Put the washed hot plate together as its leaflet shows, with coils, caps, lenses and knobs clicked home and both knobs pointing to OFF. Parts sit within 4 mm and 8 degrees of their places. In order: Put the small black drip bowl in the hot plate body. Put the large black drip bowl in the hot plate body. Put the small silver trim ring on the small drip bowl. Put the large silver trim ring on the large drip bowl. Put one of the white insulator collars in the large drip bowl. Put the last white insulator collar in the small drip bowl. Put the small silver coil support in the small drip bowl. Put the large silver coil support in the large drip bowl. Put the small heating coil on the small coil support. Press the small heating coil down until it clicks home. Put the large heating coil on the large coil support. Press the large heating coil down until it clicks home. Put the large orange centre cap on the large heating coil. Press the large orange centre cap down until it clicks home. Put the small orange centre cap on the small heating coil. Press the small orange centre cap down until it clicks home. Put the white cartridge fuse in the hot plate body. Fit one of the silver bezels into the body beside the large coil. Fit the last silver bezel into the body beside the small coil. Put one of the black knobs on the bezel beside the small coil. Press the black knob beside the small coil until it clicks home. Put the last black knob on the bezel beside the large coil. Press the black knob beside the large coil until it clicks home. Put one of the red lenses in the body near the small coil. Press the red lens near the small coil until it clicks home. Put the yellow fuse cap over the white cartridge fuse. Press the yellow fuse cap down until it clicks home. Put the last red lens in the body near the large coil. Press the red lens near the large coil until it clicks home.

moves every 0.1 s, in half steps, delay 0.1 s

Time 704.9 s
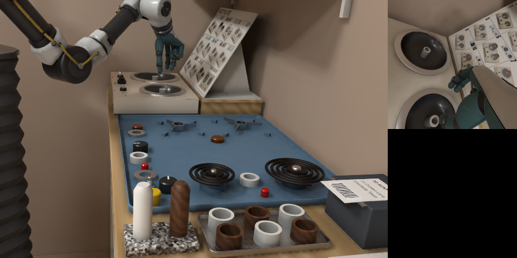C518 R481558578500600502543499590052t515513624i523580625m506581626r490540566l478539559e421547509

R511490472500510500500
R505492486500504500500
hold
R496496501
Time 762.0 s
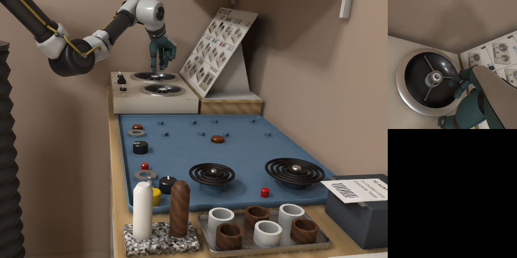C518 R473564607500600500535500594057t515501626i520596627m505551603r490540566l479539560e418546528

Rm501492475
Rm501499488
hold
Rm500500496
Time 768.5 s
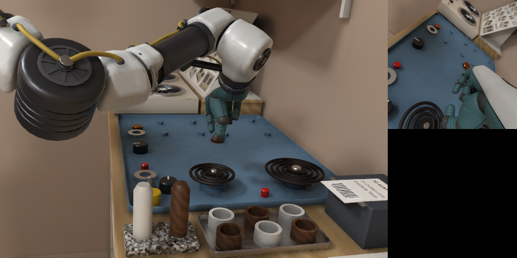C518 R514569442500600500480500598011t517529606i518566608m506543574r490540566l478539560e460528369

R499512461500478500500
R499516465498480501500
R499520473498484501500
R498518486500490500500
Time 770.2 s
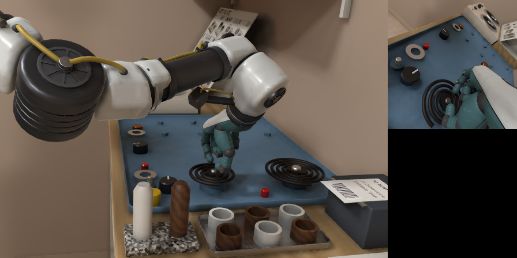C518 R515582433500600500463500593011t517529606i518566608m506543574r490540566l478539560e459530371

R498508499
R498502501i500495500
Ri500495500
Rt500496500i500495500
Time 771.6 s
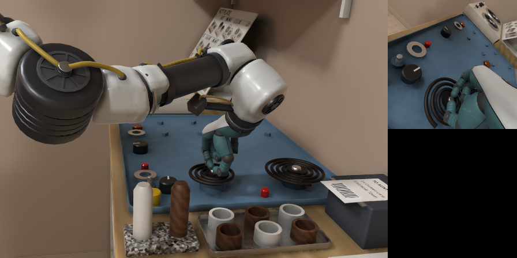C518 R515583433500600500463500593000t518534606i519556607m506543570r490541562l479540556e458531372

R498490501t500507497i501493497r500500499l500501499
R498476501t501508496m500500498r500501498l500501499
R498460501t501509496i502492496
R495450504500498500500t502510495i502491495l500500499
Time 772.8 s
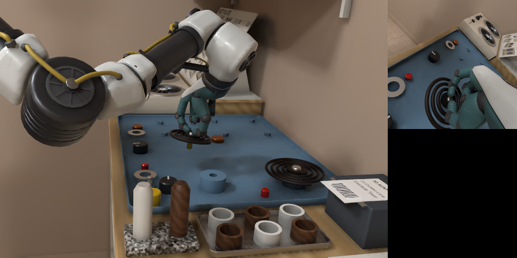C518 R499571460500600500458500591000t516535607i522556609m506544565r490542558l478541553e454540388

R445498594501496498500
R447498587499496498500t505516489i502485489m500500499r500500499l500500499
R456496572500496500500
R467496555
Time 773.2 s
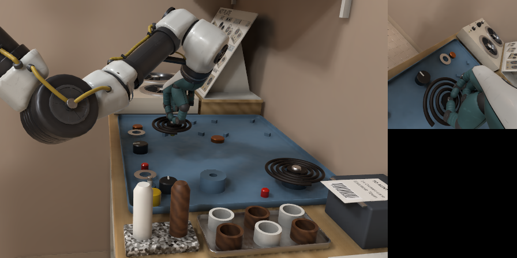C518 R490572476500600500456500590000t519535608i518556608m506544564r490542557l478542552e447546406

R478496533
hold
hold
R498496499
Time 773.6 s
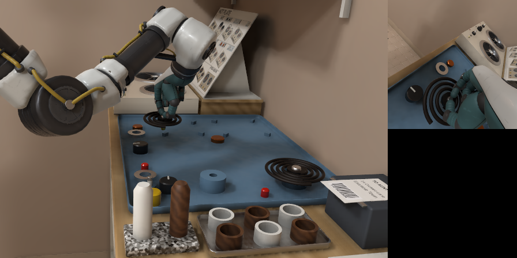C518 R487572482500600500456500590000t519535607i518556608m506544564r490542557l478541552e444547411

hold
hold
B504503498
B512509494
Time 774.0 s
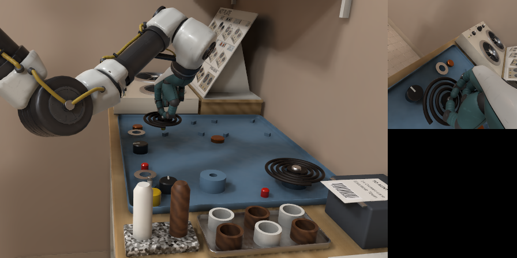C518 R487572481500600500456500590000t519535607i518556608m506544564r490542557l478541552e444547411

B521516490
B528522486
Rt500517489m500501499r500501499l500500499 B534527483
B539531481
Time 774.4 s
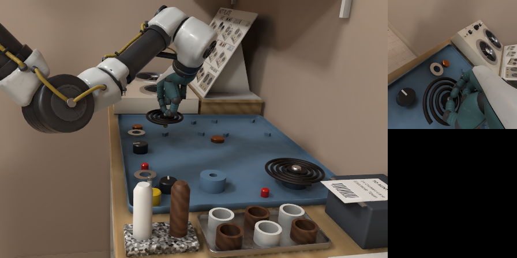C518 R488571489500600501459500591000t519535607i518556608m506544564r490542557l478541552e444547423

B543533479
B545534478
B544534478
B541532479
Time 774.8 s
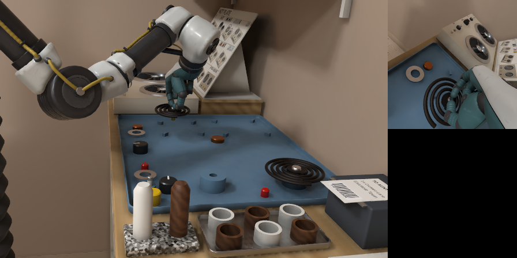C518 R493572505500600500465500594001t517535607i518556608m506545563r490543556l478541551e444547441

B539529481
B533525484
B527521487
B520516490
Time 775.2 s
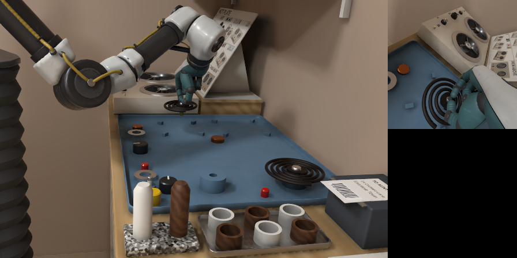C518 R498572518500600500470500595000t517535607i518556608m506545563r490543556l478541551e445547455

B512510494
hold
hold
hold
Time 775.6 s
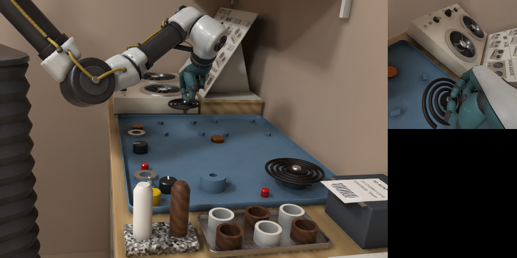C518 R499572521500600500471500596000t517535607i518556608m506545563r490543556l478541551e445547457

hold
hold
hold
hold
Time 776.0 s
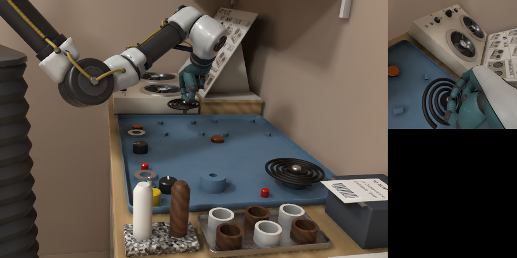C518 R499572521500600500471500596000t517535607i518556608m506545563r490543556l478541551e445547458

hold
hold
hold
hold
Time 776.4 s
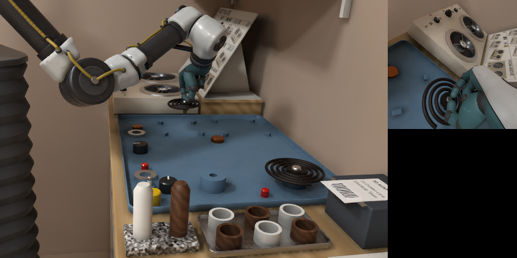C518 R499572521500600500471500596000t517535607i518556608m506545563r490543556l478541551e445547458

R496482501
R495466505
R491458521500498500500
R484460540
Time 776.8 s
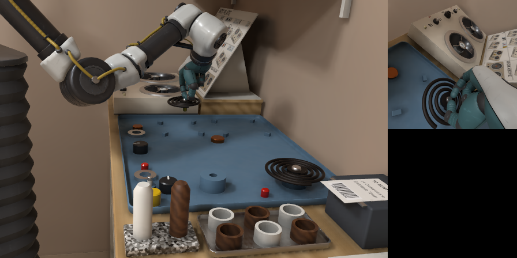C518 R499567522500600500471500596000t517535607i518556608m506545563r490543556l478541551e446546460

R473468568500496500500
R466476588
R462482602499496498500
R460484609499496498500
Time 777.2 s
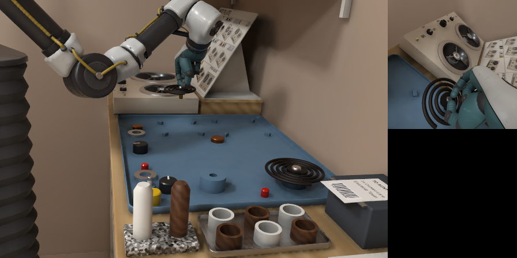C518 R494563535500600500469500595000t517535607i518556608m506545563r490543556l478541551e442544477

R458484611500494500500
R458486609
R460490604499496498500
R464494595501496498500
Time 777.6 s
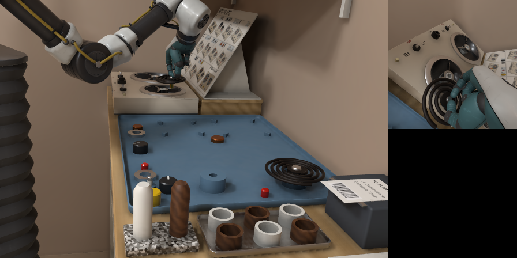C518 R486561557499600500466500594000t517535607i518556608m506545563r490543556l478541551e436538495

R469500581
R476508563502498499500
R484518540
R491522519
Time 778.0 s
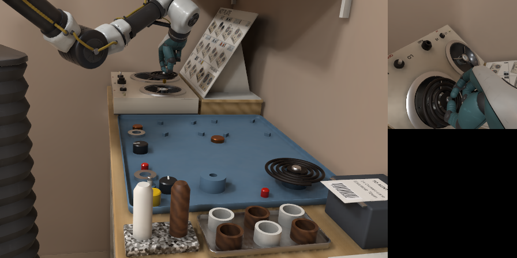C518 R481563572500600500464500593000t517535607i518556608m506545563r490543556l478541551e432533504

R493514506
hold
R496496501
hold
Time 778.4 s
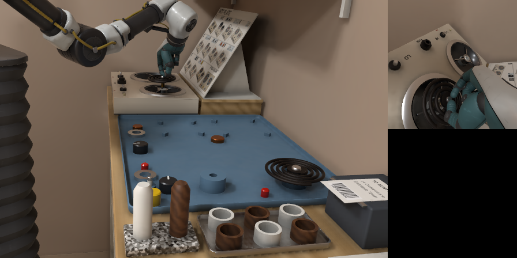C518 R480566574500600501464499593000t517535607i518556608m506545563r490543556l478541551e431533504

hold
R500500500499504504500
R502506501498510507500
R502508501498508507500
R500508500499504502500
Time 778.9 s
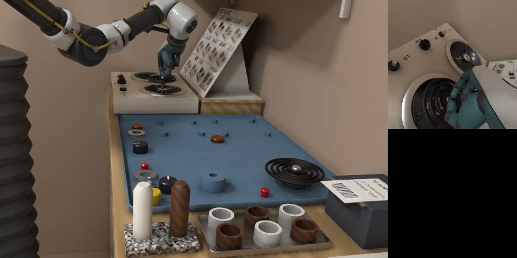C518 R480567574497600500468499595000t517535607i518556608m506545563r490543556l478541551e432533504

R498506499
R496510499t503517489i503485490
R496512501
R498516501
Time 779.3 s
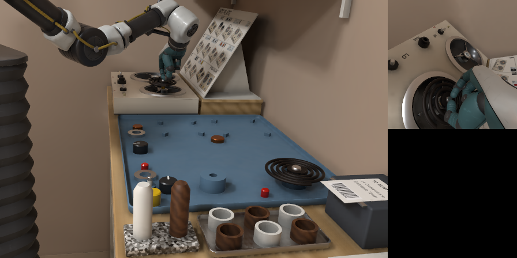C518 R481570574496600499469499595000t517535607i519556609m506545563r490543556l478541551e432533503

R498514501
R498512499
hold
hold
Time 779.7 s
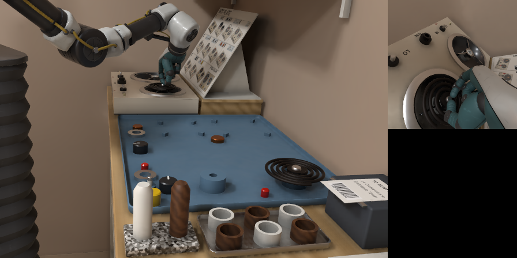C518 R481573574496600499469499595000t517535607i519556609m506545563r490543556l478541551e432534503

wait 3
R496498499
hold
hold
Rt502509495i501492495
Rt500500501i500499500
Rt500498500i500502500
Rt500495500i500505500
Ri499507499m500499503r500499502l500500501
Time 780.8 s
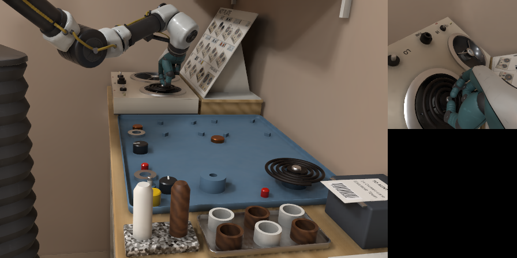C518 R480574574496600499469499595003t517533607i519558609m506545563r490543556l478541551e432534503

Rt500498499m500499506r500497504l501497503
Ri499502500r500499505l501498505
Rm500500506r500499503l501499503
Rm500500505r500500502l501500502
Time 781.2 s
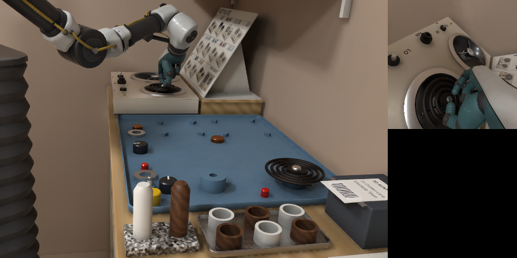C518 R481574574496600499469499595007t517531606i518563608m506544569r490541561l478539555e432534503

Rm500499505r500500502l500501503
R498494499r500500502
R496492499501500496500r500500502l500500503
R495490497t500505500i500494499r500499504l501499502
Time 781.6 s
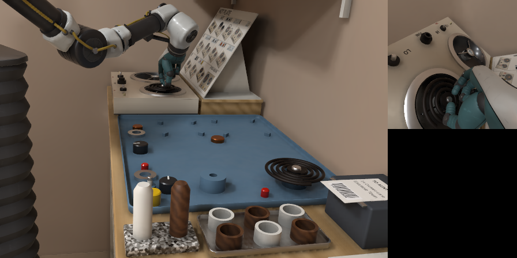C518 R481573574497600500469499595006t517531606i518563608m506543574r490541563l478540558e432534503

R493488498500500494500
R495486497i501495500
R494488500i500495500
Rt500501500i500495500
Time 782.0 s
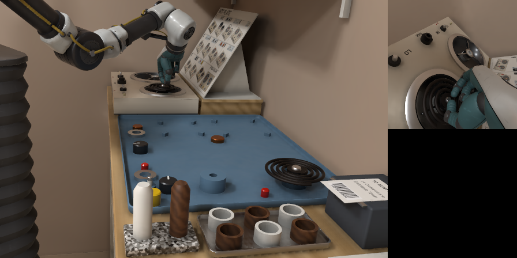C518 R480571573500600500469500595000t517536606i519556608m506543574r490540566l479539559e430535503

Rt500496500i501495500
R498498501t501502498i501496498r500500499
R498502501t502514492i503487491m500501498r500500498l500500498
R498504499t500503500i500499500m500501500r499500500l500500501
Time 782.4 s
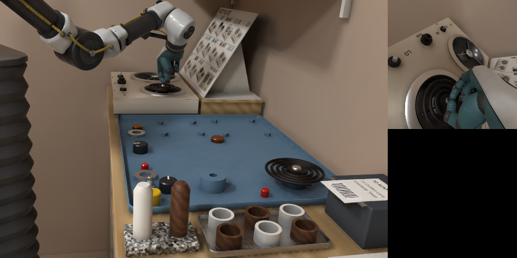C518 R480572574500600500469500595000t518538605i520550606m506543573r490540565l479539559e430535503

R498504499t499502502r500500501l500500501
R496504499t500503502
R496506501
R496506501t500502498i500497498r500500499l500500499
